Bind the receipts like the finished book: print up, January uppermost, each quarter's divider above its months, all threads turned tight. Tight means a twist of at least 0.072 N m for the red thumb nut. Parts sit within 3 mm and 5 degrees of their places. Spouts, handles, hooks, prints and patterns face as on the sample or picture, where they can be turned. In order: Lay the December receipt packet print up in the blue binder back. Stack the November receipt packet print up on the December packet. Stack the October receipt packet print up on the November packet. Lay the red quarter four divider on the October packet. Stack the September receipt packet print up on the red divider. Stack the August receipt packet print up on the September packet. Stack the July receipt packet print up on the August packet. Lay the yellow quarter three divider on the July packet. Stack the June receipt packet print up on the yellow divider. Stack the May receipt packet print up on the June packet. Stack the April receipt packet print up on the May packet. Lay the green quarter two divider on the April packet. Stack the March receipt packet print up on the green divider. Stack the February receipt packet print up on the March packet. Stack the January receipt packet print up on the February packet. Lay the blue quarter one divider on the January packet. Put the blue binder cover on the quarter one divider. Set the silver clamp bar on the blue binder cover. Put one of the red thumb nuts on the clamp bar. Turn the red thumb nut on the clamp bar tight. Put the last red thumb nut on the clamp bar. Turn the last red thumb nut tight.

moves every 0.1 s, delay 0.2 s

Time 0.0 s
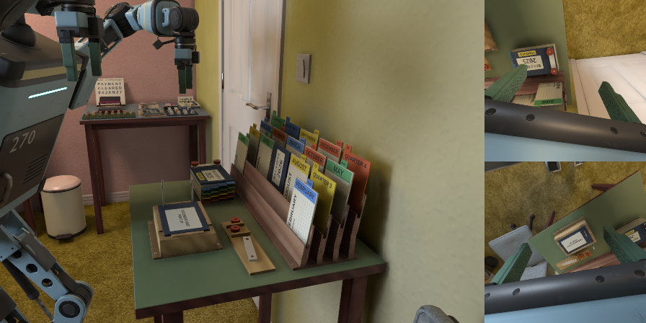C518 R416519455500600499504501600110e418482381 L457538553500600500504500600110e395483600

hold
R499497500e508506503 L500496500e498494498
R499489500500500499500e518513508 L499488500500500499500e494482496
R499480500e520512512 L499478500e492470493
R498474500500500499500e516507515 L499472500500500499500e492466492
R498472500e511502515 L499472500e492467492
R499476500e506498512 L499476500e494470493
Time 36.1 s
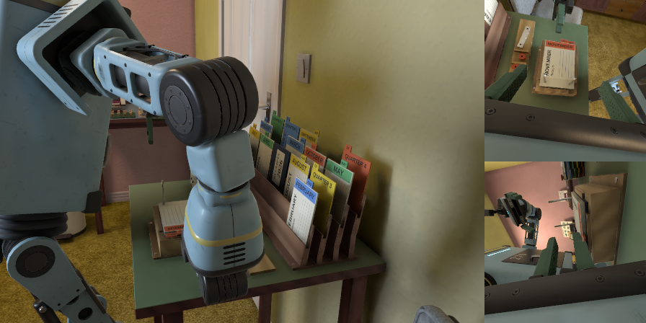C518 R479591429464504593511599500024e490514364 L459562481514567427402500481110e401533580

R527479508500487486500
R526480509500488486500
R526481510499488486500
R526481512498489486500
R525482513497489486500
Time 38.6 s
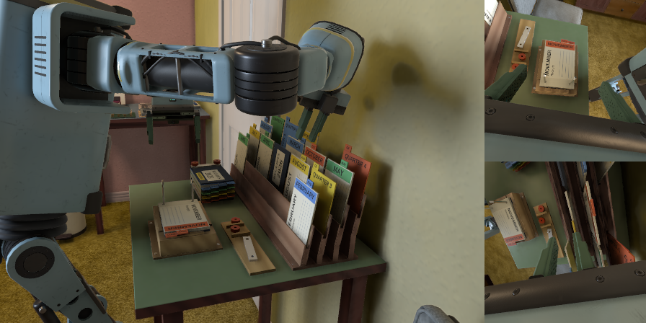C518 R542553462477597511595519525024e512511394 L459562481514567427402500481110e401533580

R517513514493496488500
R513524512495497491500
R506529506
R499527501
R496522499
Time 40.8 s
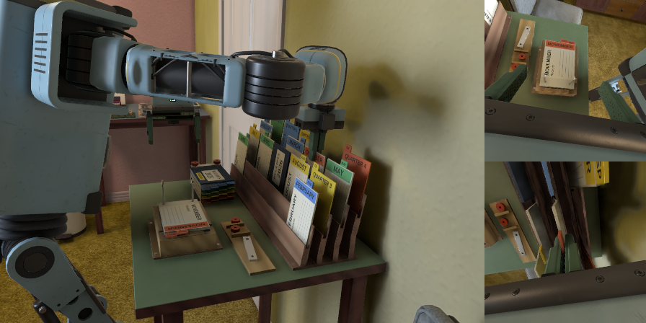C518 R548568468496600499596504529003e514514401 L459562481514567427402500481110e401533580

R501456499
R502450499
R500449499502500501500
R498450498505500503500
R497458496509500506500
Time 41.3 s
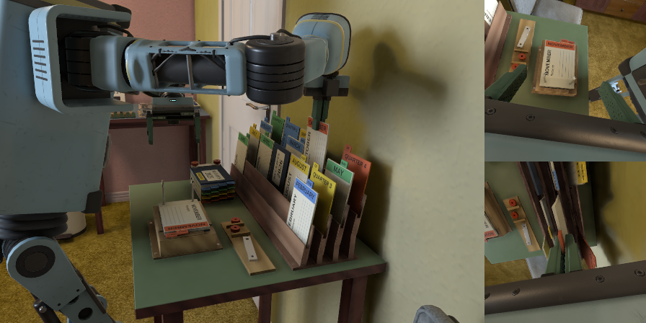C518 R549544468496600500596504529003e515506403 L459562481514567427402500481110e401533580

R497470496513501508500
R497478496515501510500
R496481496515501510500
R494481495515502510500
R492481494515502511500
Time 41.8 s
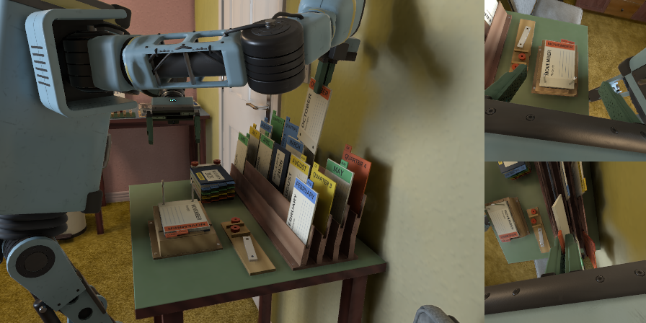C518 R547525466483596522595511529003e513504399 L459562481514567427402500481110e401533580

R491482493515502511500
R489484492515502511500
R486486490514502511500
R483489488514502511500
R480493487514503512500
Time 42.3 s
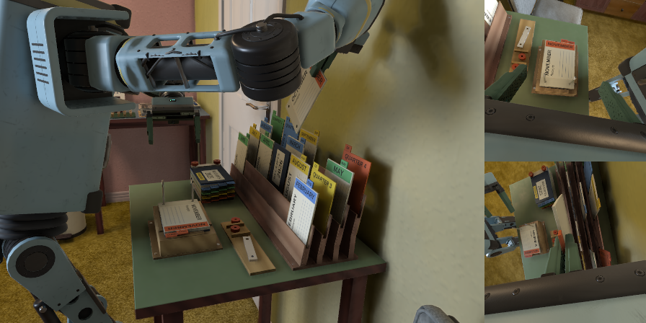C518 R542515463466581549593521530003e509506389 L459562481514567427402500481110e401533580

R479498487514503512500
R479503486514503512500
R478507486513503513500
R477510486512503514500
R477513487512504513500e473497471
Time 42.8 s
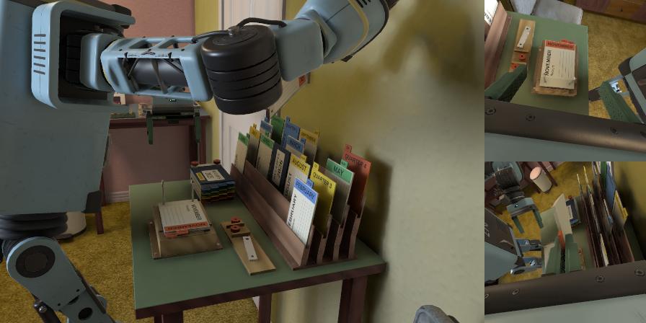C518 R531514455454556570589533532003e497507370 L459562481514567427402500481110e401533580

R477516487511504514500
R477518486511504515500
R477519487510504514500
R476522487509504515500
R475524487507504516500
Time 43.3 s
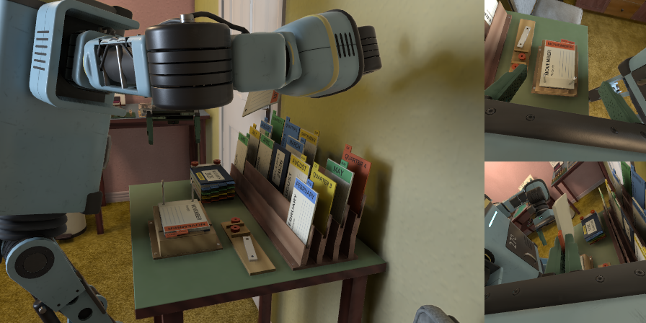C518 R518522448450525583580549534003e482504357 L459562481514567427402500481110e401533580

R475526488506504516500
R474528488505504517500
R474529488503504517500
R474530489501504517500
R474531490500504518500e495501497
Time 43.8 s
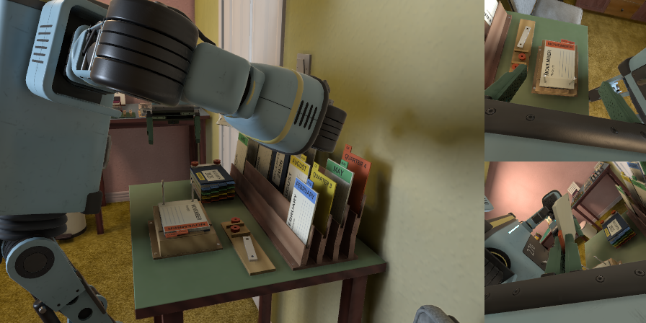C518 R504536441454499589565567535003e474502352 L459562481514567427402500481110e401533580

R474531491498503518500
R475531492496503517500
R476531493495502517500
R476531495494502517500
R477530497493502517500
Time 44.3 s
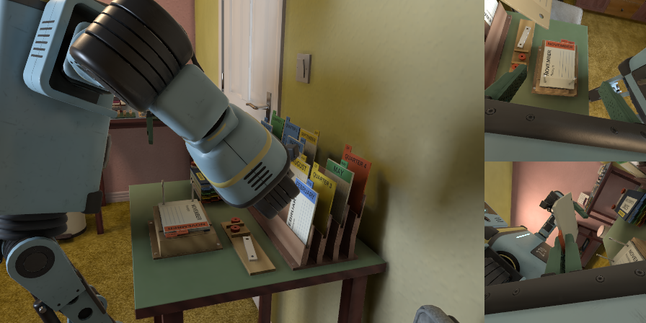C518 R489553436463487592542586529003e473502352 L459562481514567427402500481110e401533580

R478529498492501517500
R479527500492500516500
R480526502491500516500
R483522504492500514500
R488516506494500510500
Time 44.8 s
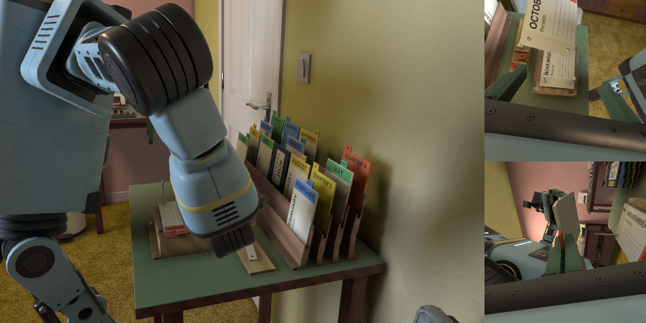C518 R477569435470489595512598515003e480505356 L459562481514567427402500481110e401533580

R492509505496500506500
R497504502498500503500
hold
hold
hold
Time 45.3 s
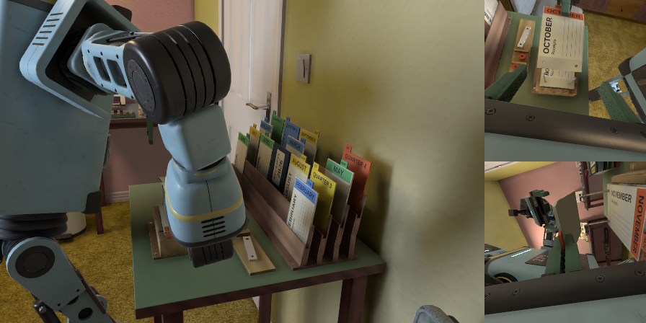C518 R472575437471493595498600507003e483507358 L459562481514567427402500481110e401533580

R496503504501501500500e507503505
R492506508502502500500e512508509
R493507510e512509510
R496507510501501500500
R498507506
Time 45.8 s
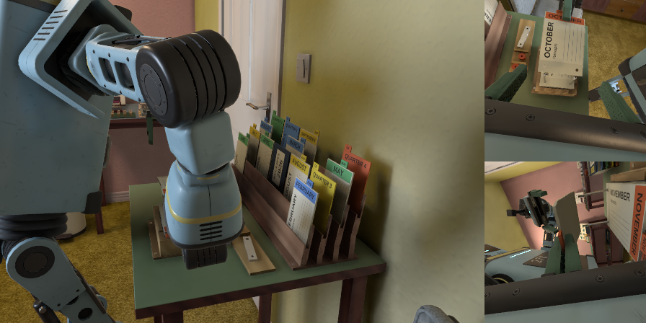C518 R470577440473491596498600508003e487510361 L459562481514567427402500481110e401533580

R499507502
R499505499
R499503499
R500502501
R501502501
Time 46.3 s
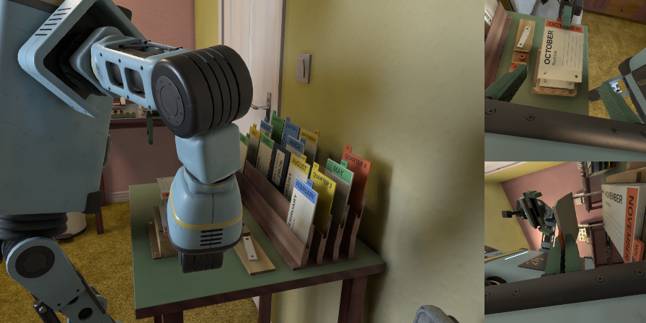C518 R469580441473491596498600509003e489513363 L459562481514567427402500481110e401533580

R502503500
R502503499
R501503498
R500504498
R499508499
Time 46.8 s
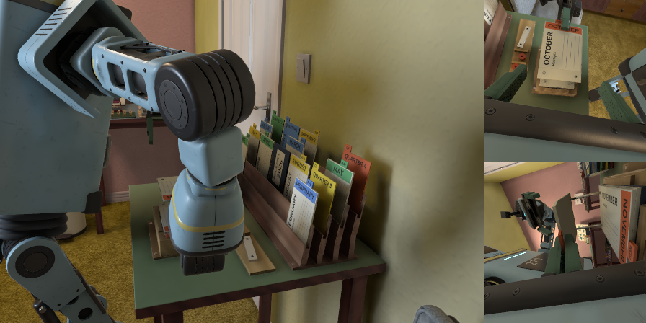C518 R470582441473491596498600509003e490514364 L459562482514567427402500481110e401533580

R499512501
R499508501
R499503500
hold
hold
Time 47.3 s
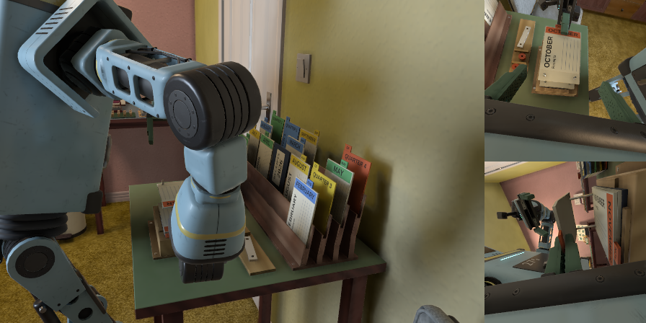C518 R470585441473491596498600509003e492518366 L459562481514567427402500481110e401533580

hold
hold
R500508500495500499521
R501516499491500498500
R502519494493500498500
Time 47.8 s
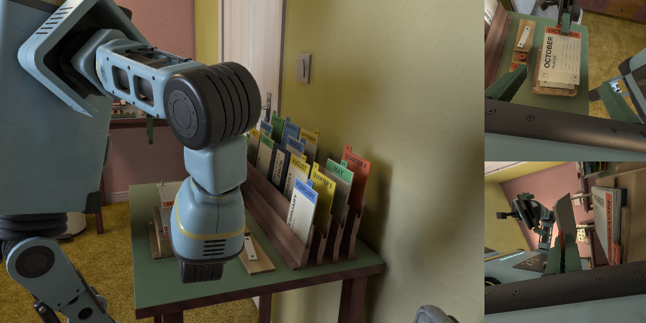C518 R469587441473494596498600506012e492517366 L459562481514567427402500481110e401533580

R504519487496500498500
R506513480
R509503476
R516491476498497496500
R524482481496493491500
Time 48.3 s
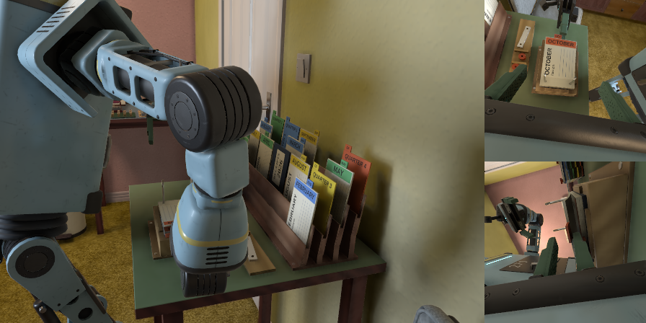C518 R472594433473502596501600498024e492518366 L459562481514567427402500481110e401533580

R531478488495490488500
R534477495495489487500
R535478500495490486500
R535479502494490486500
R533481503494490486500
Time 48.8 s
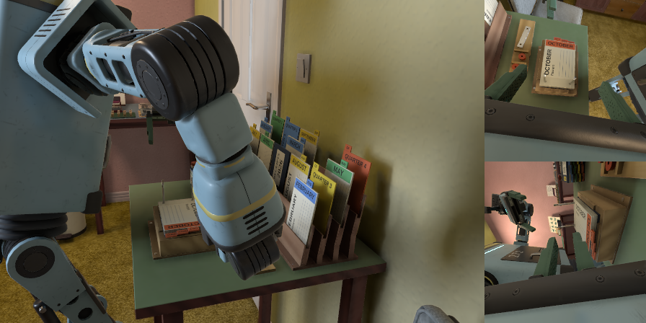C518 R489583428459518589524597491024e484504358 L459562481514567427402500481110e401533580

R532482504494490486500
R530483505494490487500
R530483505494490486500
R529484506494490486500
R528485506493490486500
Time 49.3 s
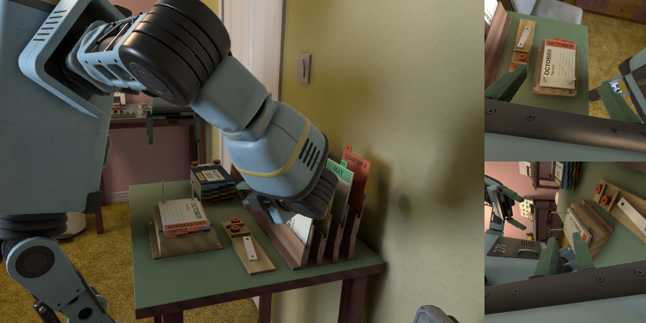C518 R506573430450541577551585488024e483501358 L459562481514567427402500481110e401533580

R528485506493490486500
R528486505493490486500
R526487505493491486500
R526487506493491486500
R525488506493491486500
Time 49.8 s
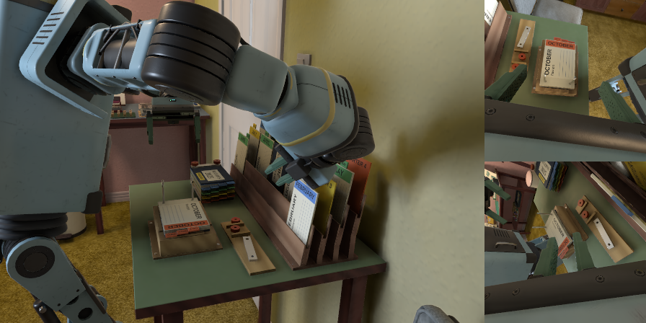C518 R522565432451564560574567489024e488504361 L459562481514567427402500481110e401533580

R524489506493491486500
R524489506493490486500
R524489506493490486500
R524490506492491486500
R524490506492491486500
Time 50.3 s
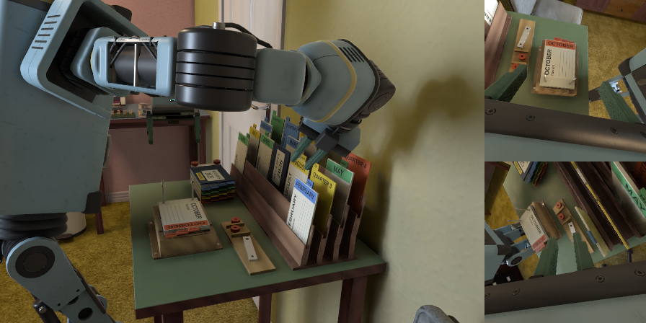C518 R536559435462582541590544497024e495508368 L459562481514567427402500481110e401533580

R523491506493491486500
R523492506493491486500
R522492506492491485500
R522492507492491485500
R522493507493491486500
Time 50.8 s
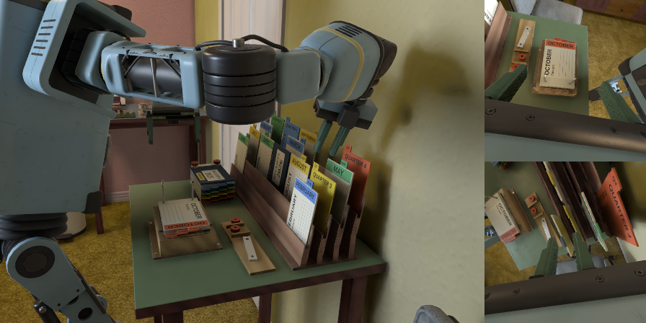C518 R549554439480595523598518508024e502512376 L459562481514567427402500481110e401533580

R522494506493491486500
R523495506492492485500
R523498507492492486500
R523507508494493489500
R521516507495495493500
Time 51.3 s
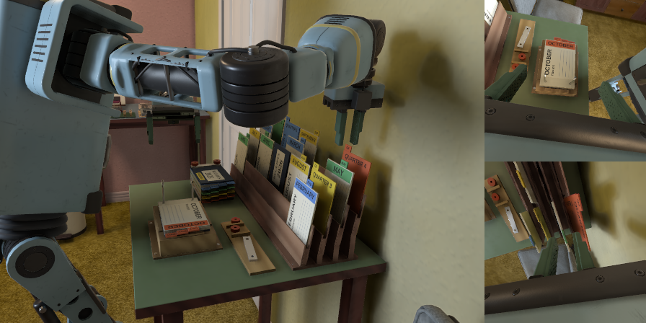C518 R561551442504600507597494524024e507514385 L459562481514567427402500481110e401533580

R509524503496497500500
R498526500498499505500
R494522498499500505500
R495516498499500504500
R497508500
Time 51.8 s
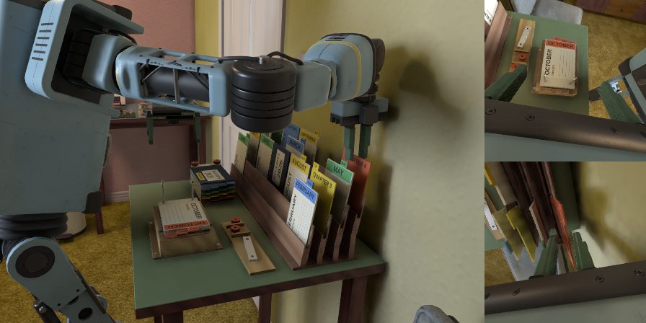C518 R565562443504600501595496530024e509518389 L459562481514567427402500481110e401533580

hold
R500500500
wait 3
R500500500500500500476
hold
hold
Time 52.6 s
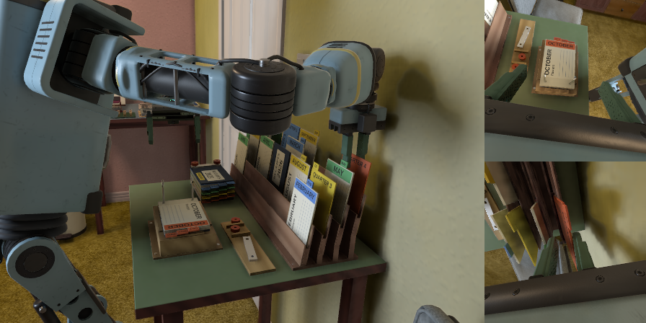C518 R565564443502600501595497530024e509518389 L459562481514567427402500481110e401533580

hold
hold
hold
R500494500
R500483500
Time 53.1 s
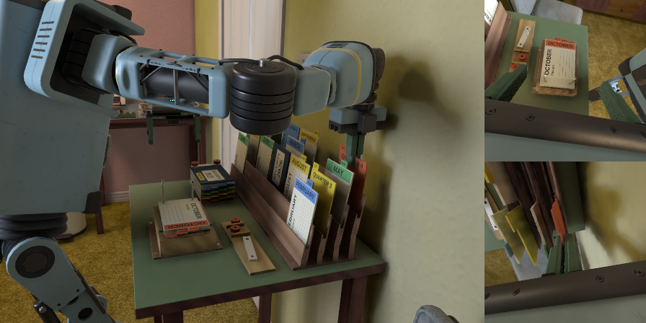C518 R564564443502600501595497530002e509518389 L459562481514567427402500481110e401533580

R499471502
R499461504501500501500
R498459508505499502500
R496464512511498504500
R494469514515497505500
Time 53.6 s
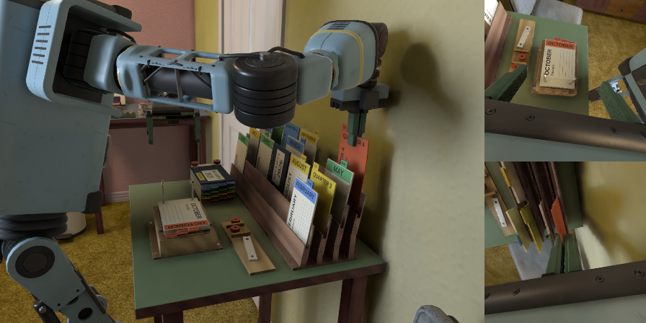C518 R564548445501600505595498530002e511515392 L459562482514567427402500481110e401533580

R493473513516496505500e499493497
R492476512517497506500e498494495
R491476512517497507500
R488476511517498507500
R485476511517498507500
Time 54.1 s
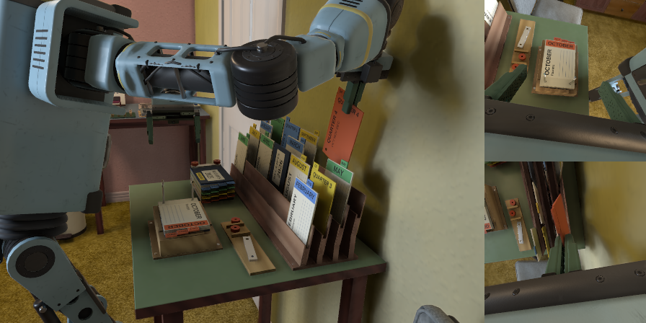C518 R560533453489593534594498535002e510512391 L459562481514567427402500481110e401533580

R480477509517499508500
R476480508516499509500
R471484505516500510500
R466490502516500511500
R463496497515501511500
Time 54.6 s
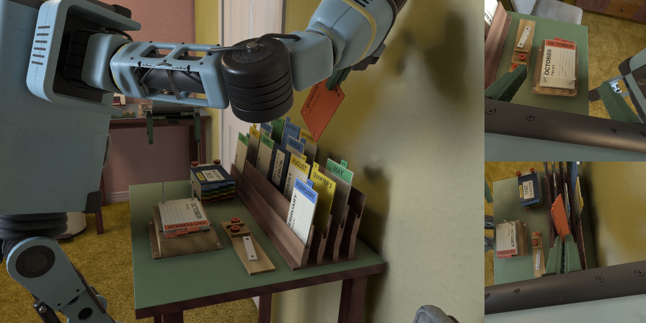C518 R548521458475575561593501536002e506512382 L459562482514567427402500481110e401533580

R461503493514501512500
R461510491512502514500
R462515490511503515500e467477470
R463519488509504515500e467480474
R464521486508504516500
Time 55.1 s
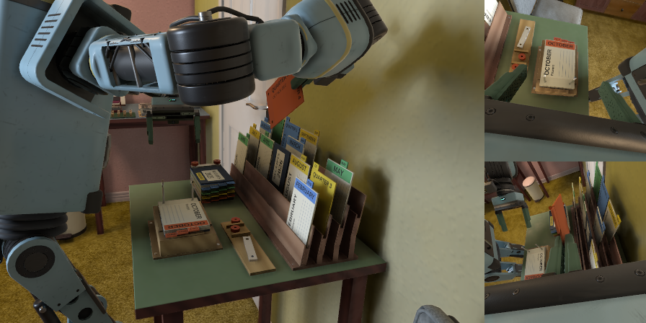C518 R527524455463550579593515534002e489502362 L459562481514567427402500481110e401533580

R465523486506504517500
R467524486504505517500
R468524487502505517500
R470525487501505517500
R472524487500505517500
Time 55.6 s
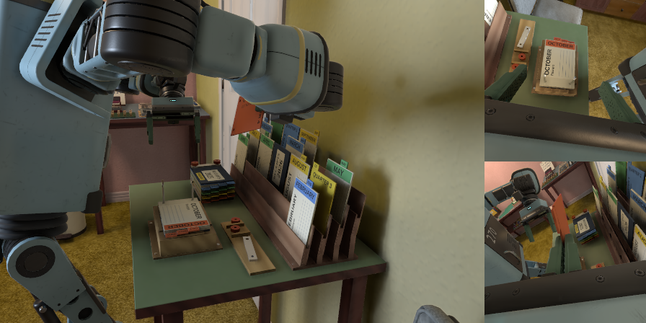C518 R508536447459528587587540528002e475494354 L459562481514567427402500481110e401533580

R474524488499505518500
R476524489498504518500
R476524489497504518500
R478522490496505517500
R479522491496505517500
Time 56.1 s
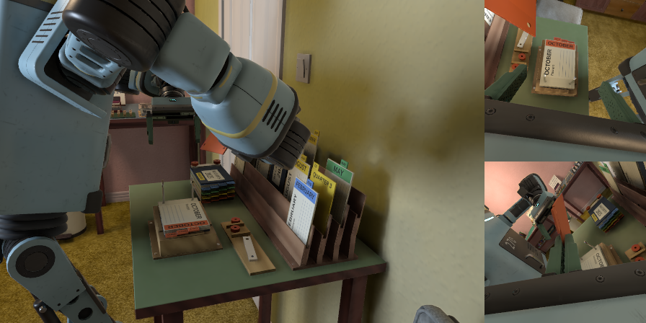C518 R493549441461516591571568519002e471491352 L459562481514567427402500481110e401533580

R480522492496504517500
R481521493496504517500
R482522493495504517500
R484521494495504517500
R484521495495504517500
